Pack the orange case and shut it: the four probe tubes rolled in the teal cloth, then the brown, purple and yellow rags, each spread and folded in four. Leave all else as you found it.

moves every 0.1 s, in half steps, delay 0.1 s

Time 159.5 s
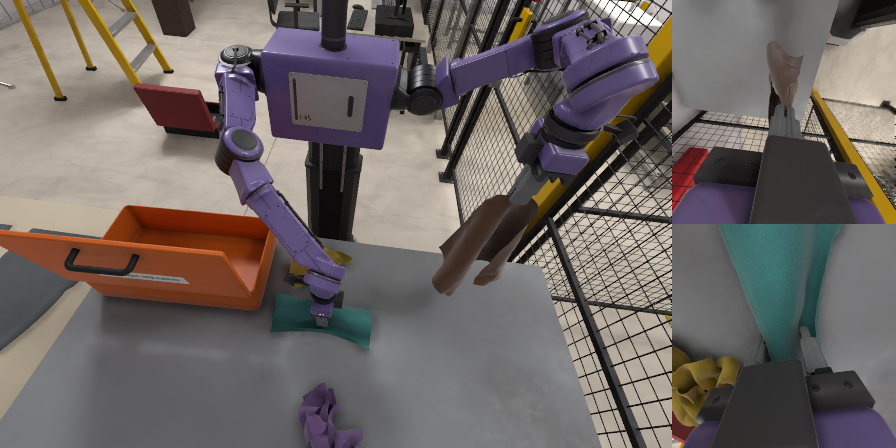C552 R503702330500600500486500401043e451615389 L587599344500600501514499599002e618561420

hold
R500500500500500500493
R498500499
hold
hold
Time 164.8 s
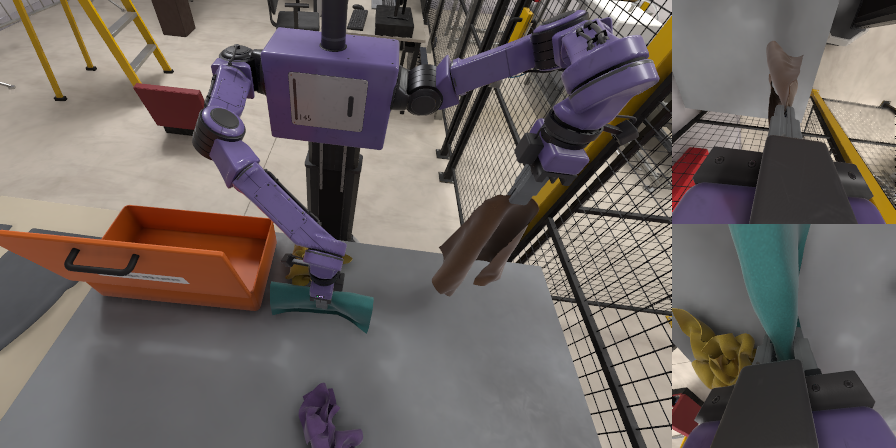C552 R502687335499600500486500401027e444602387 L587599344500600501514499599002e618561420

R498490504e491500500
Re497496501
R499496502
hold
hold
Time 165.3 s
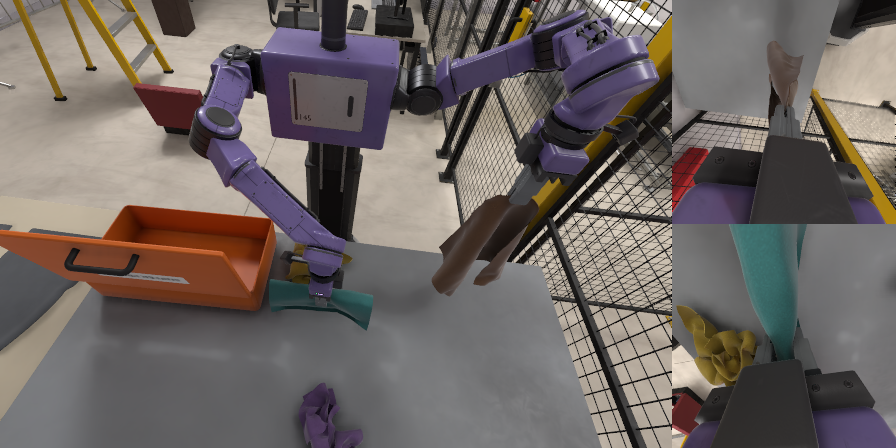C552 R501686335499600500486500401027e442601387 L587599344500600501514499599002e618561420

hold
hold
hold
hold
hold
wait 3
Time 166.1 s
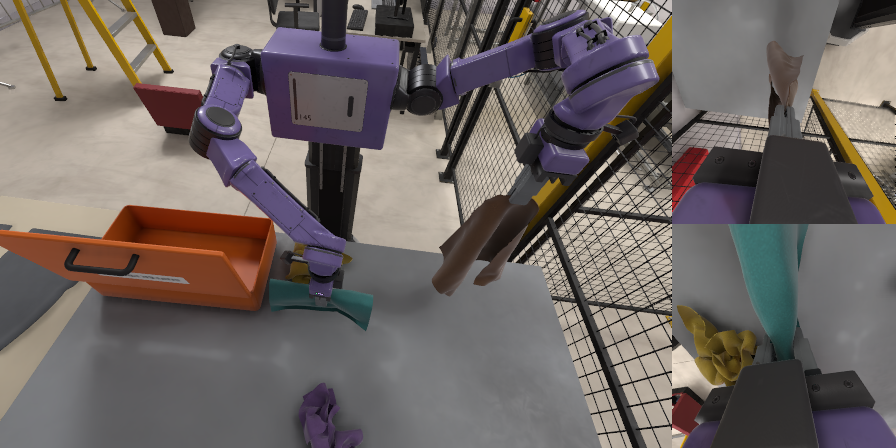C552 R501686335499600500486500401027e442601387 L587599344500600501514499599002e618561420

hold
hold
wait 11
R501494503
R499486506
R501474512
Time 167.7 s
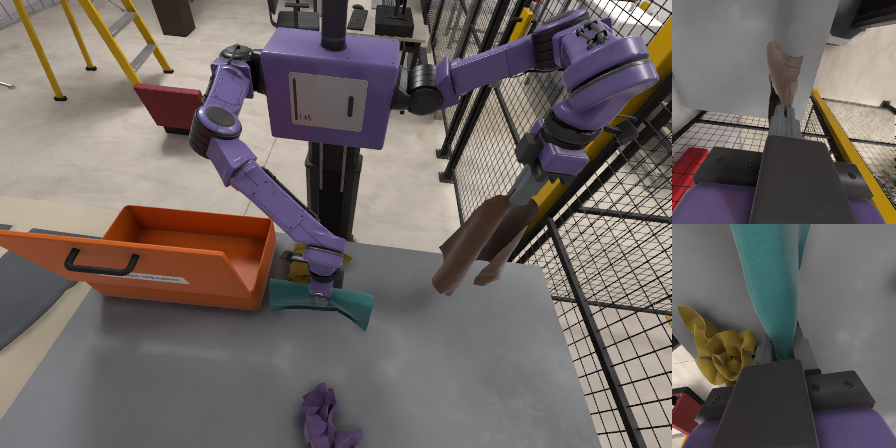C552 R501685335499600500486500401027e442601387 L587599344500600501514499599002e618561420

R500462518
R500448522
R499438529
R500430531501498498500
R498428532e471454508
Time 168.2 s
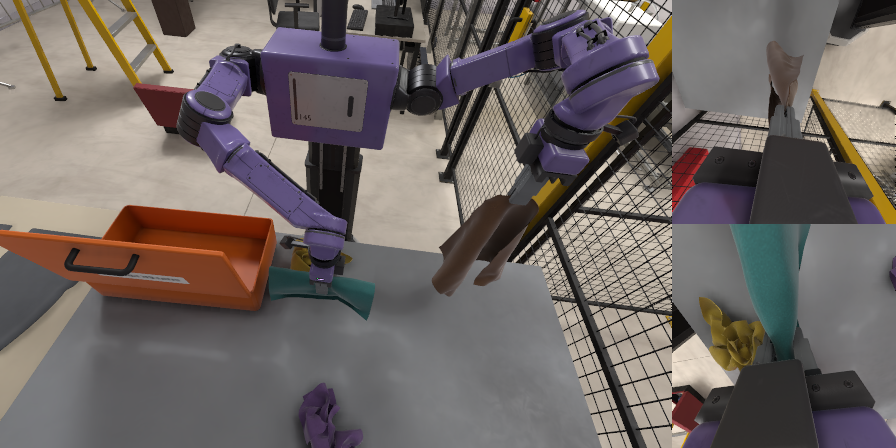C552 R501674341500600499486499401027e438591388 L587599344500600501514499599002e618561420

R490430535e463458511
R478436536
R460450532
R444464528
R432478525
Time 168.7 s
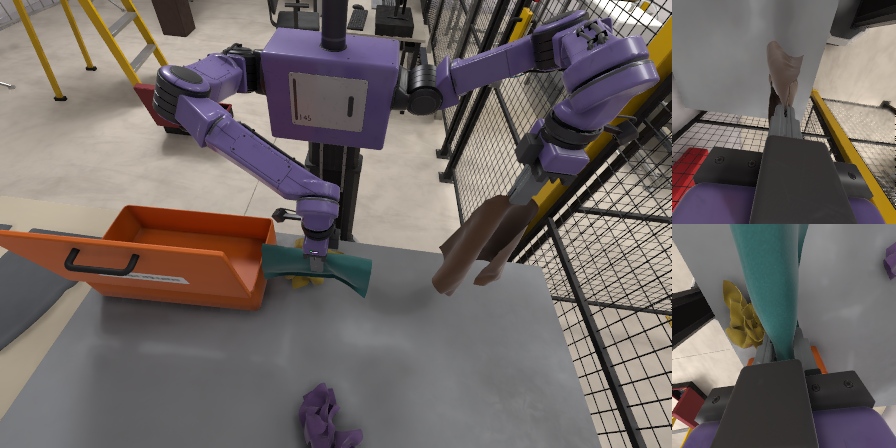C552 R497662347500600499487499401027e430583390 L587599344500600501514499599002e618561420

R428488525502498501500e431486522
R427494522e431494524
R425496521
R424496519
R425494521500498500504
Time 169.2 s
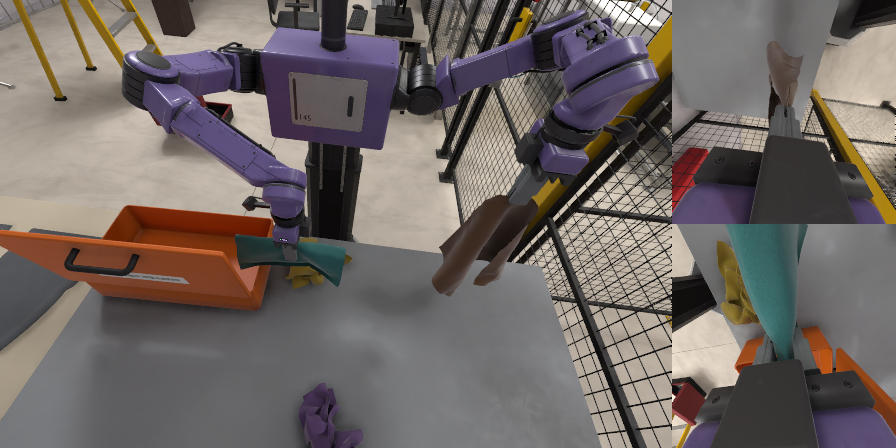C552 R479660353500600500488500401026e412579397 L587599344500600501514499599002e618561420

R425496521500498500504
R426494520e438502536
R425496521e439506539
R426496520e442506541
R426496520501498503500e445504544
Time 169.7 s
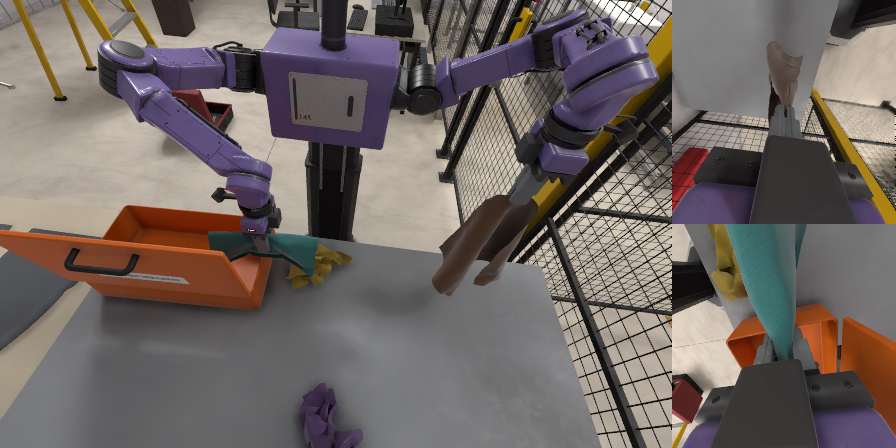C552 R464659357501600500488500401025e400579404 L587599344500600501514499599002e618561420

R426494520
R425496521
R425498521500498500500
R426500520
R424502519e456520550
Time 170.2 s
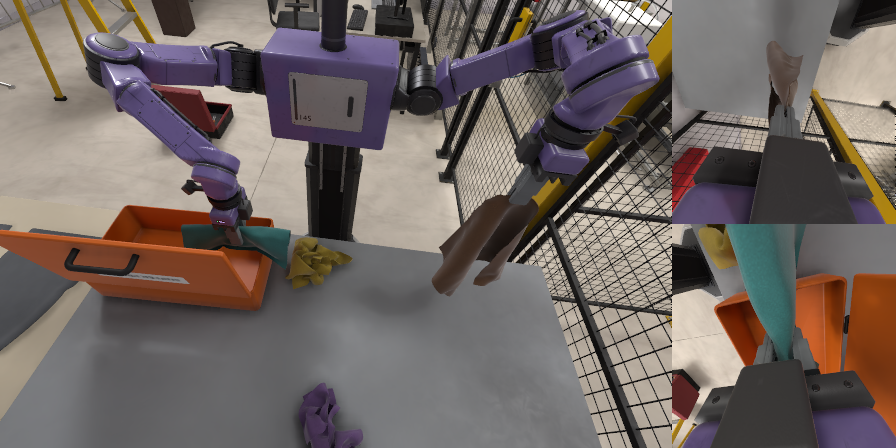C552 R447658362501600500490500401025e388580415 L587599344500600501514499599002e618561420

R427502518e457522552
R427504518
R427506518
R425506517
R427506518502498501500
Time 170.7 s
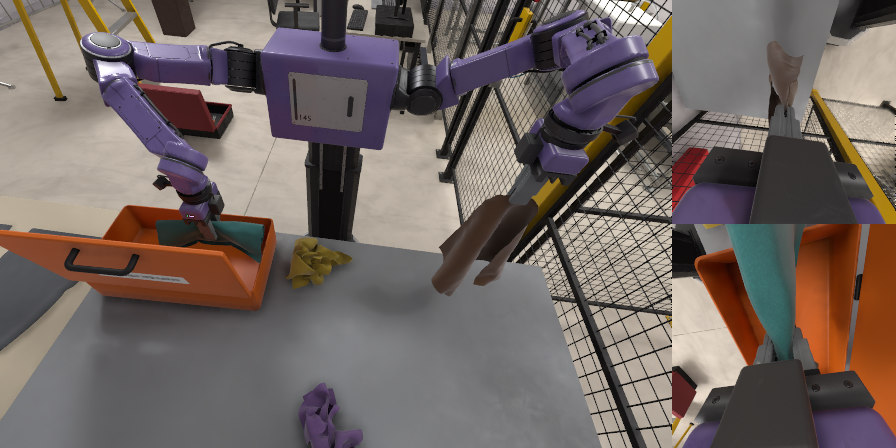C552 R428660366501600500490500400025e377586430 L587599344500600501514499599002e618561420

R427506518
R425504517499498502500
R425506517
R427506518
R427504518
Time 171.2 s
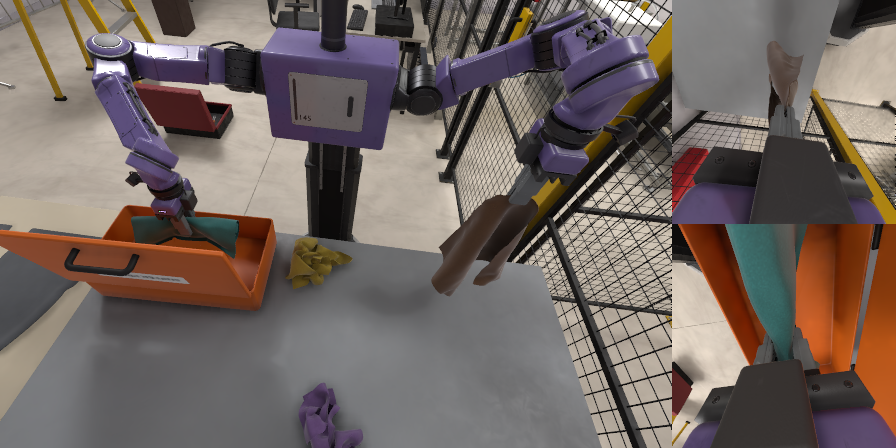C552 R411662370501600499491499400025e371591443 L587599344500600501514499599002e618561420

R427504518
R427506518502498501500
R435504515
R447504512
R465502508
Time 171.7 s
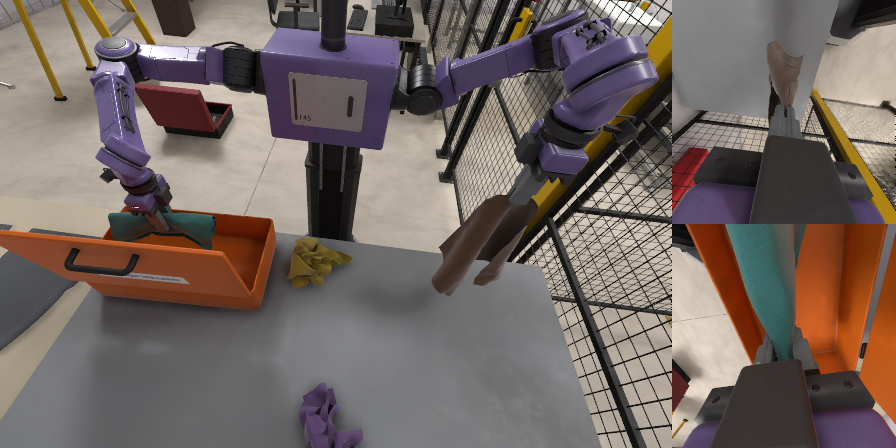C552 R396663373501600500492500400025e369597452 L587599344500600501514499599002e618561420

R478500505
hold
R496498503
hold
hold
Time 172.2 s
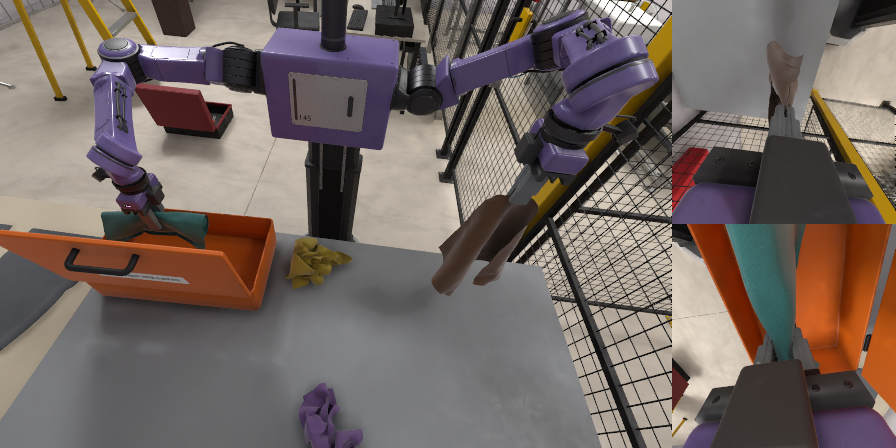C552 R393663374500600500492500400025e369598454 L587599344500600501514499599002e618561420

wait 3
R501502498
R502506496
R503516495
R504524491
R503534488
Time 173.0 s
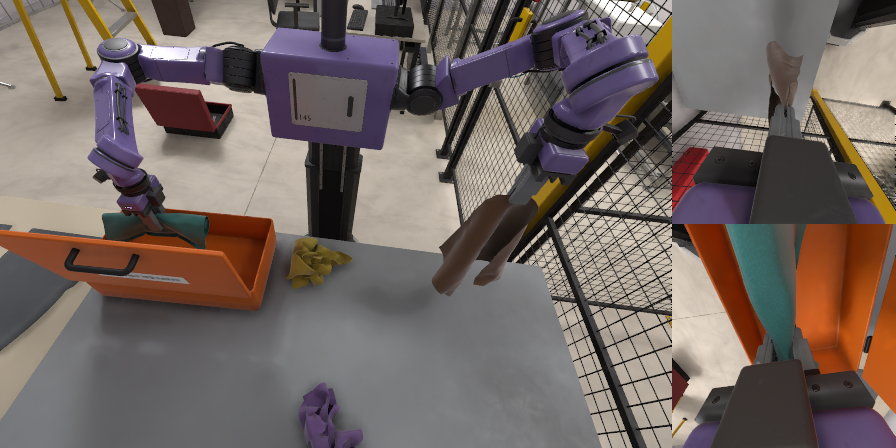C552 R393665374500600500492500400025e369597452 L587599344500600501514499599002e618561420

R505542485
R505548485e502502477
R505550485
R504550491
R504550495
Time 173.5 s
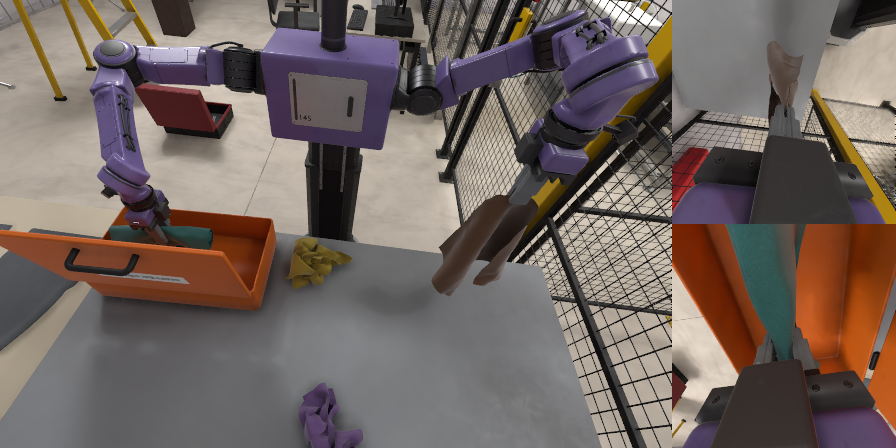C552 R394676370500600501492501400025e370597446 L587599344500600501514499599002e618561420

R503552504
R503552508
R501550516
R501548521
R500544527
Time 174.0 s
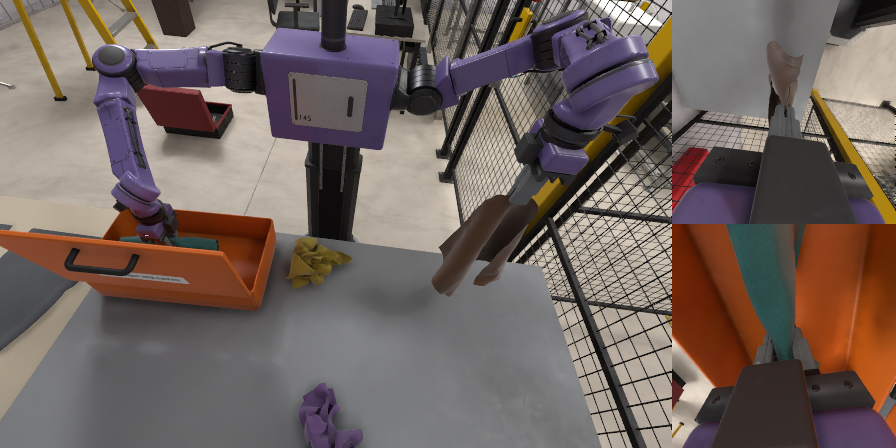C552 R395687371500600500492500400025e370598444 L587599344500600501514499599002e618561420

R502540532
R502530532
R502524528
R503516521
R502510514
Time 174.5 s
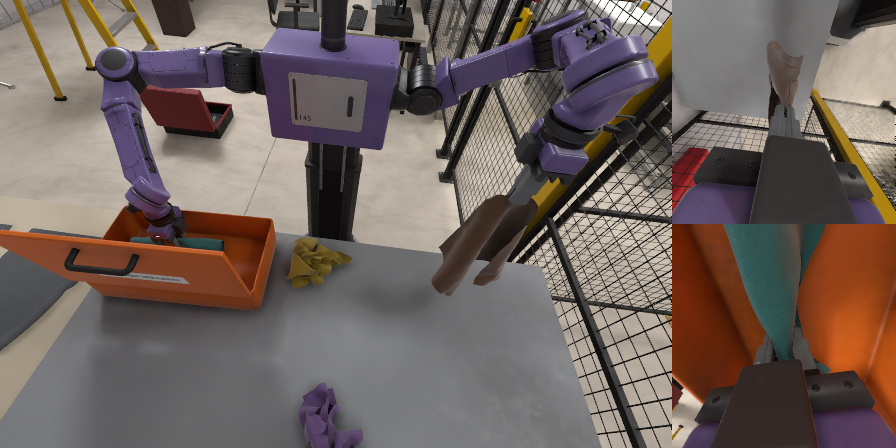C552 R395696377500600500492500400025e369601447 L587599344500600501514499599002e618561420

hold
hold
hold
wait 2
R500502500
R500506500
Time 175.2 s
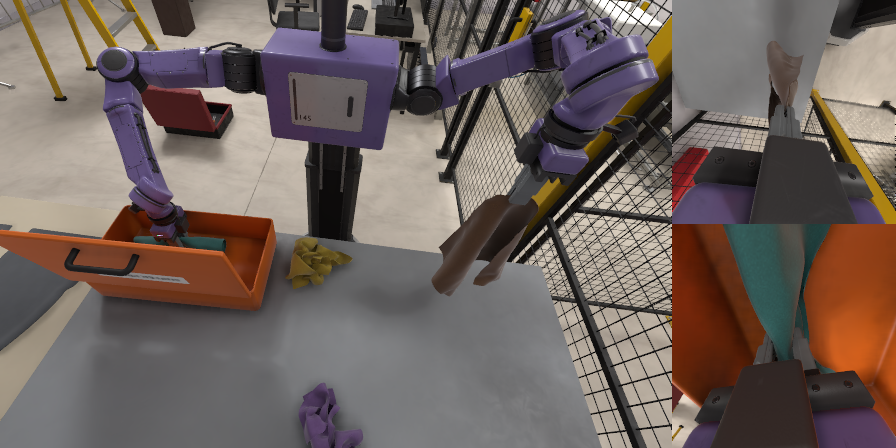C552 R395697379500600500492500400025e369601447 L587599344500600501514499599002e618561420

R501508503
R501508503
R501508503
R499508502
R499508502
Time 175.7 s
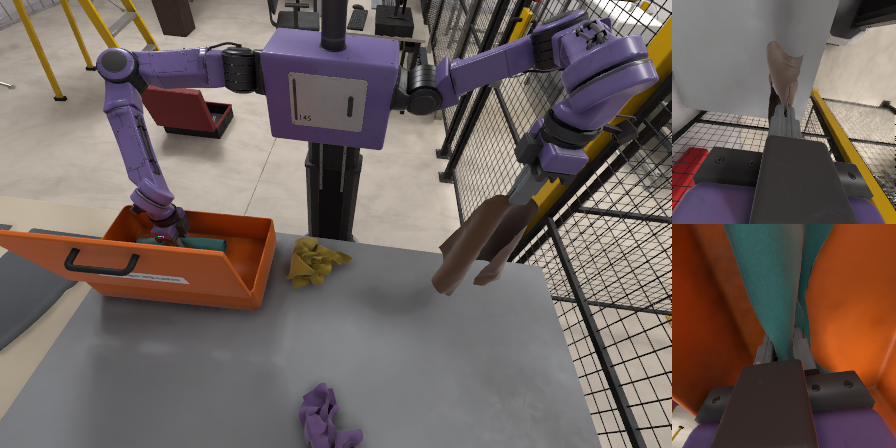C552 R395699379500600500492500400025e369602447 L587599344500600501514499599002e618561420

R500498500
hold
hold
hold
hold
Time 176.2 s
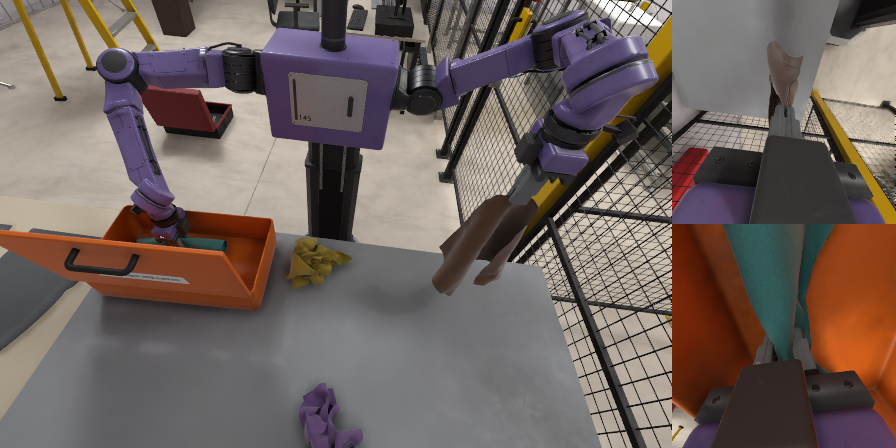C552 R395699379500600500492500400025e369602447 L587599344500600501514499599002e618561420

hold
hold
hold
hold
hold
hold
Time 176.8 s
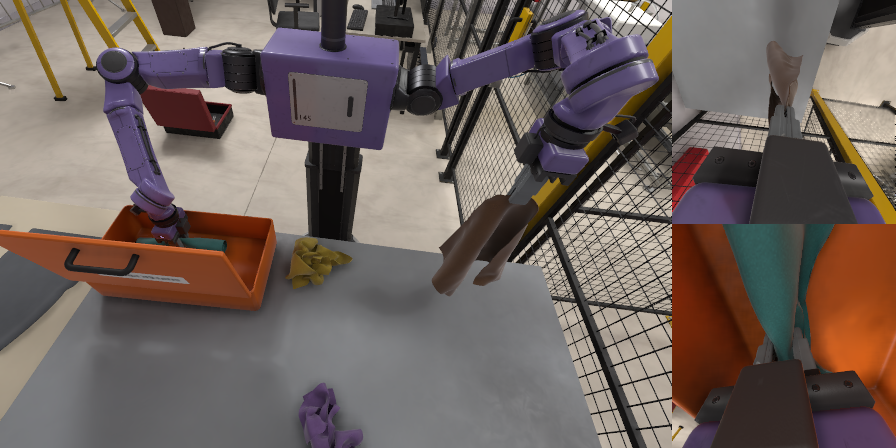C552 R395699379500600500492500400025e369602447 L587599344500600501514499599002e618561420

hold
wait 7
R500500500500500500510
R500500500500500500505
hold
R499498502
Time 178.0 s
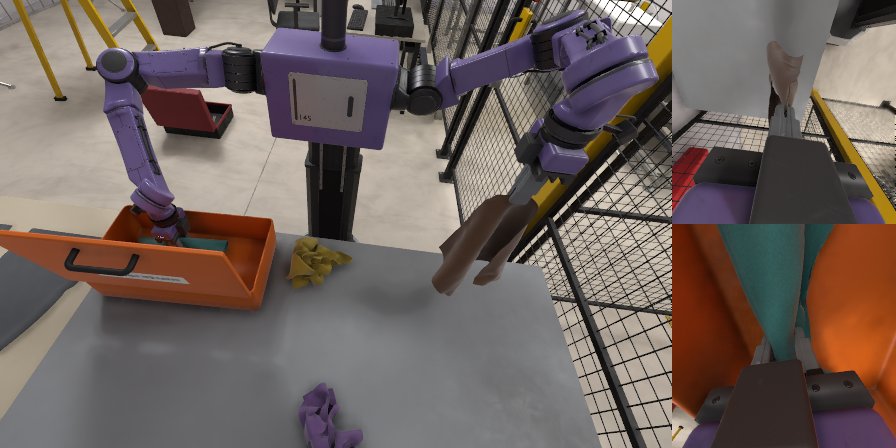C552 R395699379500600500492500400030e369601447 L587599344500600501514499599002e618561420

R499500502
hold
R500500500500500500509
hold
hold
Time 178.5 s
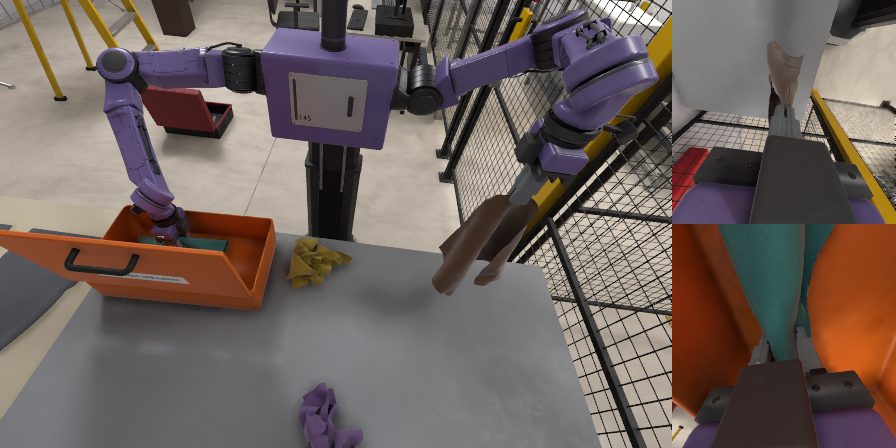C552 R395699379500600500492500400039e369602447 L587599344500600501514499599002e618561420

hold
hold
hold
hold
R500496500
R502488501
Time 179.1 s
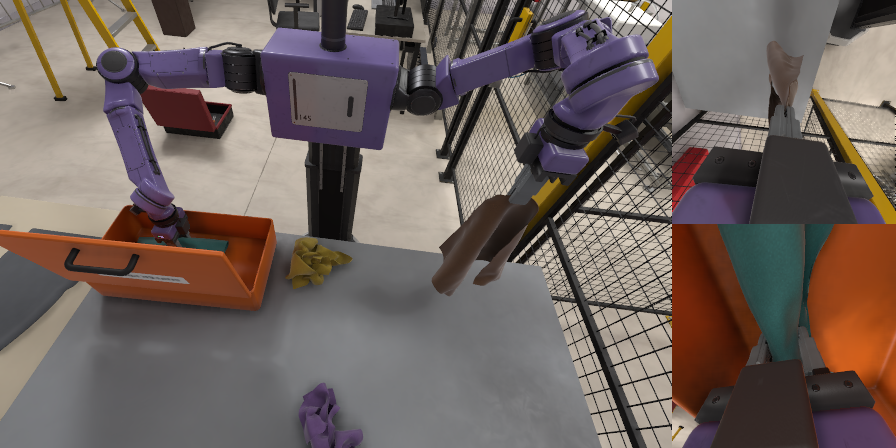C552 R395699379500600500492500400039e369601447 L587599344500600501514499599002e618561420

R502480501
R499470502
R499462502
R499456497
R500456487
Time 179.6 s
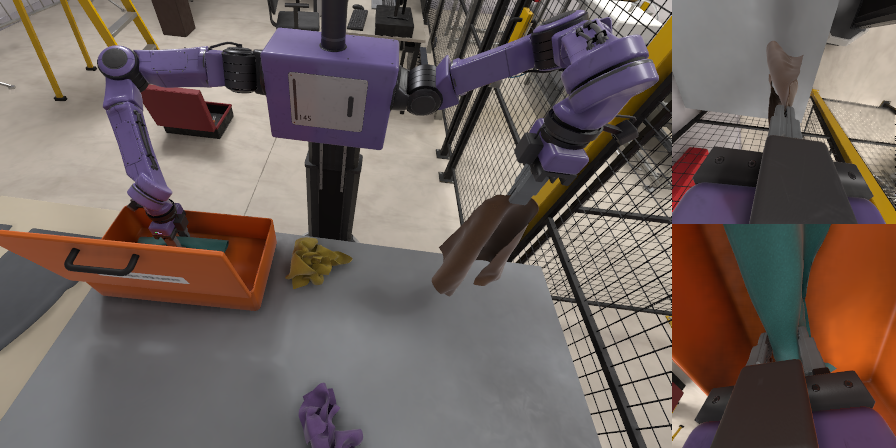C552 R395693379500600500492500400039e369601451 L587599344500600501514499599002e618561420

R499462475500500500493
R497474465
R495484460
R496490462500500500497
R497492470500500500495
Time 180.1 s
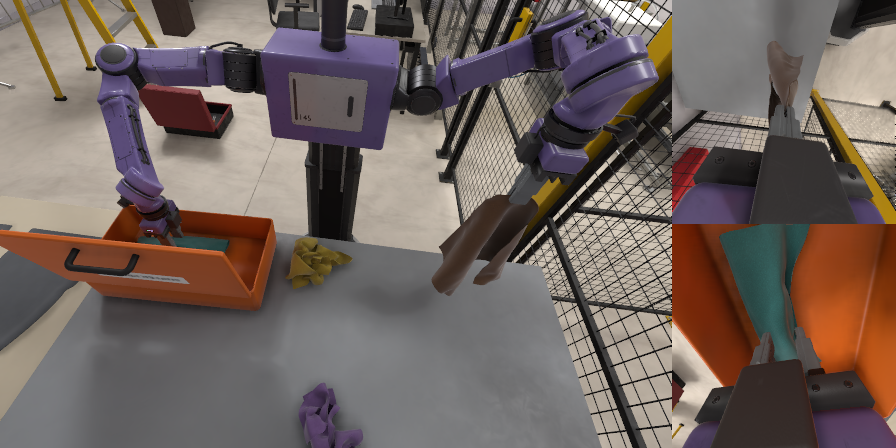C552 R395686373500600500492500400029e370598445 L587599344500600501514499599002e618561420

R498494481
R498496490
R500498496
hold
hold
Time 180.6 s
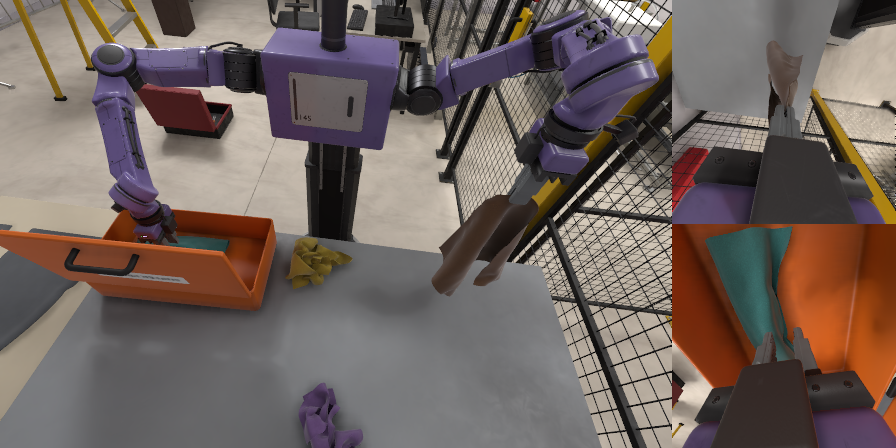C552 R394685369500600500492500400027e370597443 L587599344500600501514499599002e618561420

hold
hold
hold
hold
hold
hold
